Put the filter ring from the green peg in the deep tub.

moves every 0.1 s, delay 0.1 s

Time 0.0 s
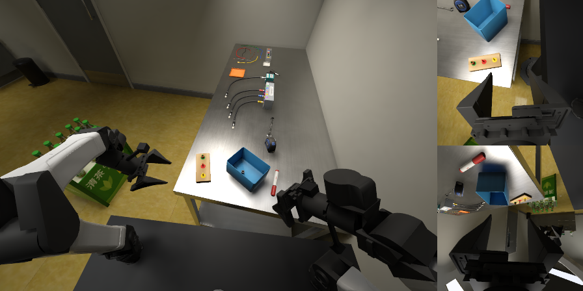C551 R555630298461573556419501442075 L459628322569572506504504400075

hold
R494499507
R485498517501501500500
R475496528
R465497536501501501497
R458499542
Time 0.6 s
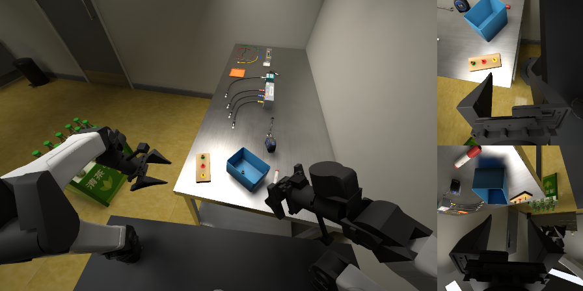C551 R549630305462574555418501442075 L459628322569572506504504400075

R454502545500500501490
R450505547500500500500
R448507548500500500490
R447509547
R449511547501501501491
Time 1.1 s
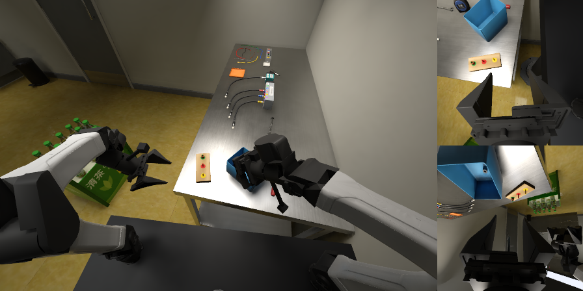C551 R526633325462575554418500443055 L459628322569572506504504400075

R450514546
R452517545501501500496
R454521543500500499500
R457526541499500499500
R459530539499501499500
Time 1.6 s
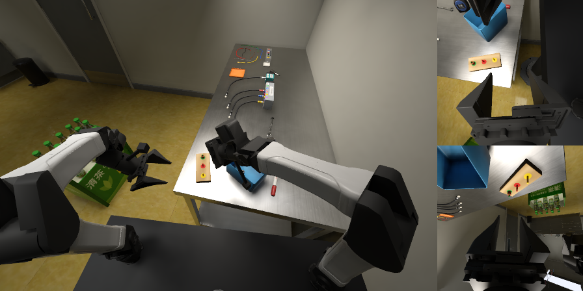C551 R504641346464577553418500443042 L459628322569572506504504400075

R460533538499501500500
R463534535
R469532531502500501500
R477528524
R485523517
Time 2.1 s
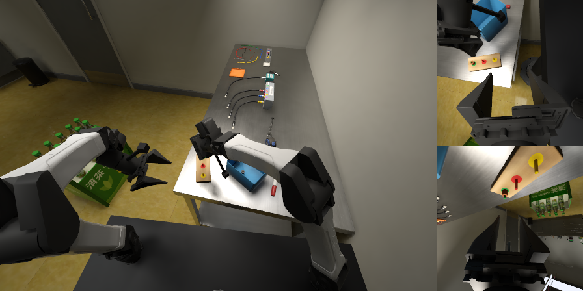C551 R488655362464577553417500444042 L459628322569572506504504400075

R491516511501501501500
R494509506
R494503505
hold
hold
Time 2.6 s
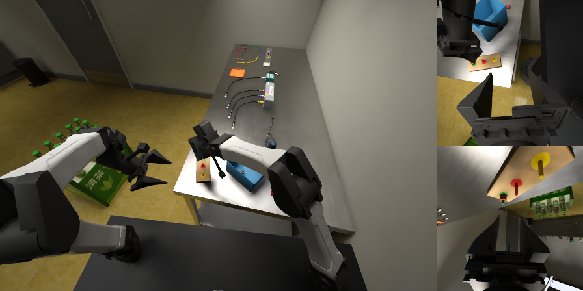C551 R486660364464577553417500444042 L459628322569572506504504400075

R500507504500500499500
R502514505498499497500
R503520507496499495500
R505523510496499494500
R505524512497500494500
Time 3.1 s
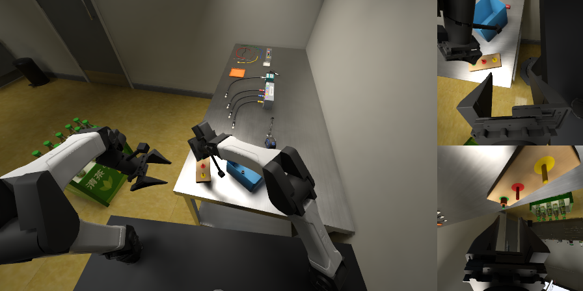C551 R486664366467580551418502443042 L459628322569572506504504400075

R504524511497500495500
R502522511
R501519509499499498500
R500516508
R500514506499500499500
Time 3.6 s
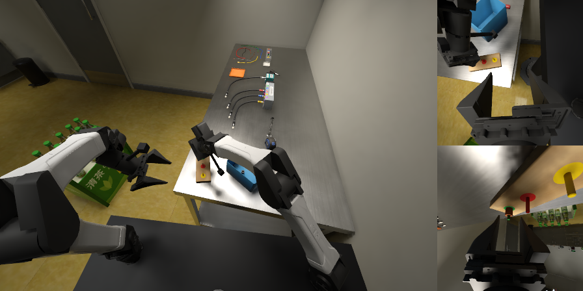C551 R486672370471583548418504443042 L459628322569572506504504400075

R501511504
hold
hold
R504507499499499500500
R504503499500499500500
R504501499500499500500
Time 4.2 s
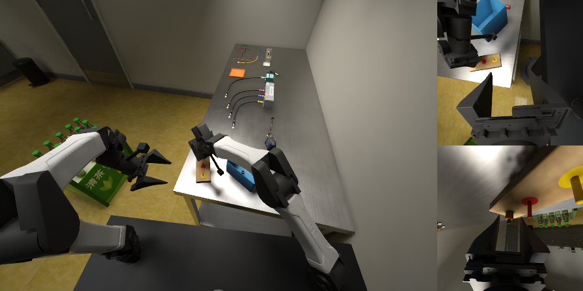C551 R485673372470582549418504443042 L459628322569572506504504400075

R502497501
hold
hold
R502496501500500501460
R502496501500500501460
R502496501501500500469
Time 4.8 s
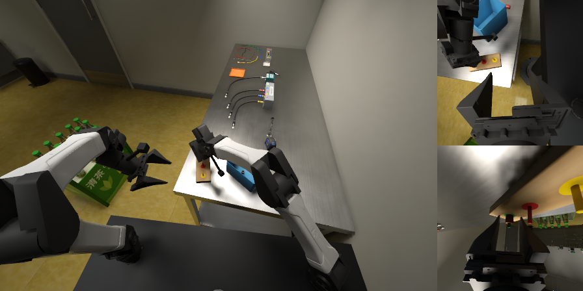C551 R486674372469582549418504442031 L459628322569572506504504400075

hold
R503497501
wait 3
R501484502501500501500
R499472503
R500464503502499501500
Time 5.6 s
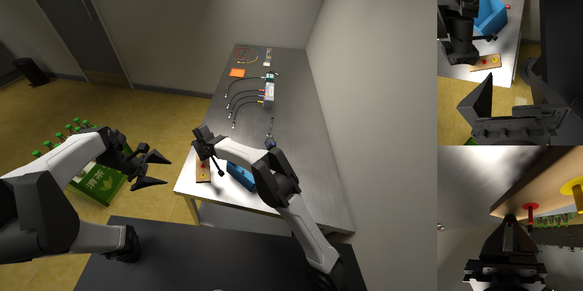C551 R486674372469582549418504442015 L459628322569572506504504400075

R501457504
R507452499501499501500
R518452493498498499500
R533455485494497495500
R547462477489496492500
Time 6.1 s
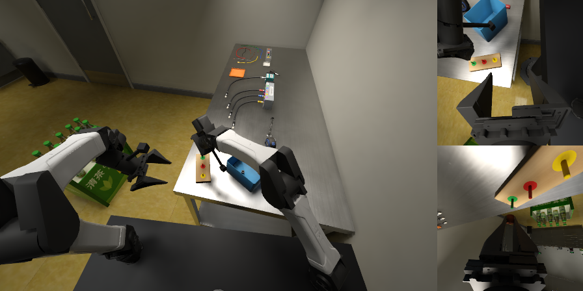C551 R489661370470583546419504441015 L459628322569572506504504400075

R556470472486495490500
R559474471486494490500
R560479470486493490500
R560484469486494490500
R561489469487495489500
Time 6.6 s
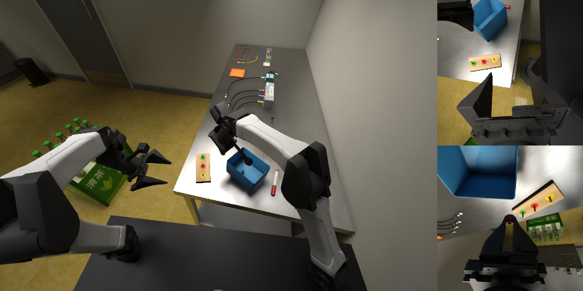C551 R515649359483595526425504434015 L459628322569572506504504400075

R561493470488495489500
R553498475491496492500
R543502481494497495500
R532503486497498497500
R523503491499499498500
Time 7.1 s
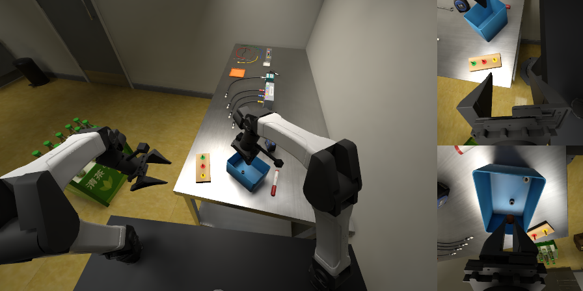C551 R540649347496600509430504428015 L459628322569572506504504400075

R513499497
hold
hold
hold
R500509501500499502500
R499524498497499503500
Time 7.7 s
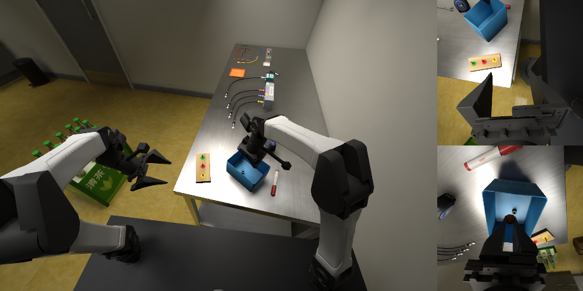C551 R546652344498600505431503428015 L459628322569572506504504400075

R499533498496499504500
R499537499497500504500
R500539498
R501538497497499501500
R501533498
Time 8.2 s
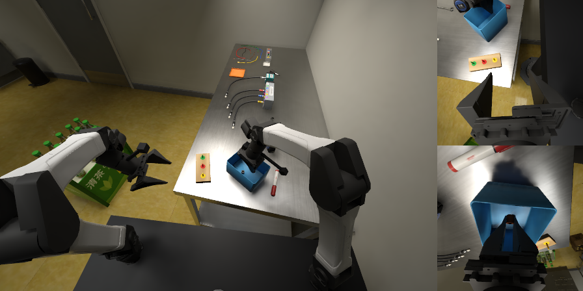C551 R545664344493600503431497428015 L459628322569572506504504400075

R501528498
R501522499
R502517499
R501512499
R501509498
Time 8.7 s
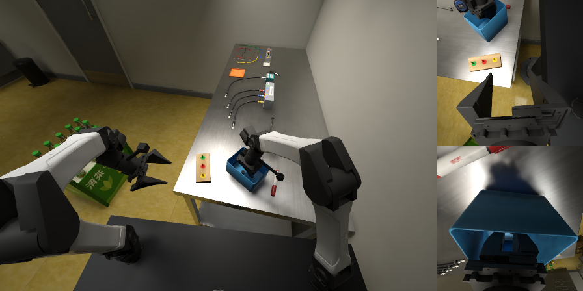C551 R545674343493600502431497427015 L459628322569572506504504400075

hold
hold
R501508498499500501511
hold
hold
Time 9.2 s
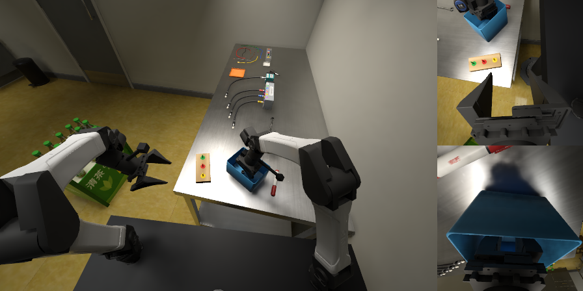C551 R545675343493600502431497427026 L459628322569572506504504400075

hold
R500495500
R499478503501500501500
R499460505502500502500
R499446506
R498437505504499502519
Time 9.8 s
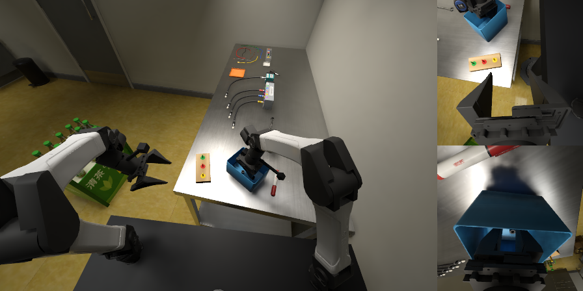C551 R546670343493600500431496428026 L459628322569572506504504400075

R499433502
R501434498502500501536
R502438492501500501500
R504447489
R504457488
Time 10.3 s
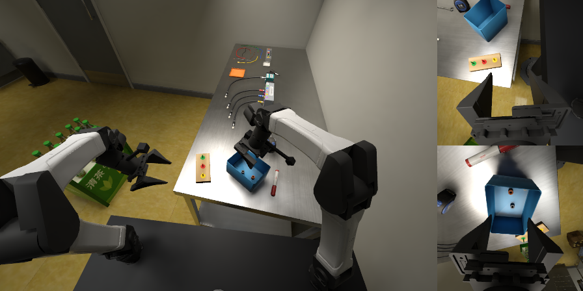C551 R545643343492600503432497427075 L459628322569572506504504400075

R501469492
R500480495
hold
hold
hold
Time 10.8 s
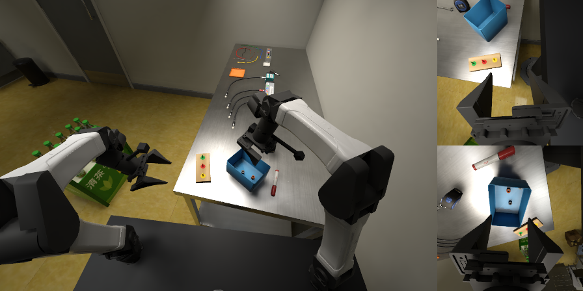C551 R547633340493600502432496427075 L459628322569572506504504400075

hold
hold
hold
hold
hold
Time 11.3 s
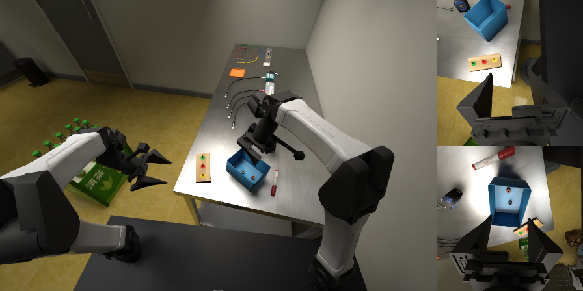C551 R547633340493600502432496427075 L459628322569572506504504400075

hold
hold
hold
hold
hold
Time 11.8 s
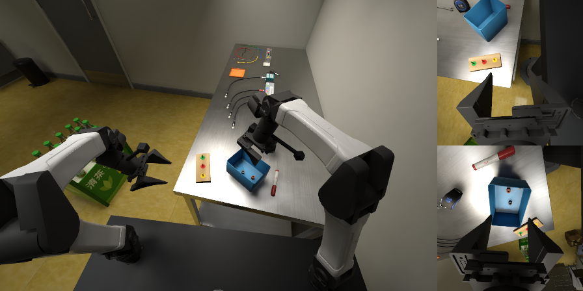C551 R547633340493600502432496427075 L459628322569572506504504400075

done
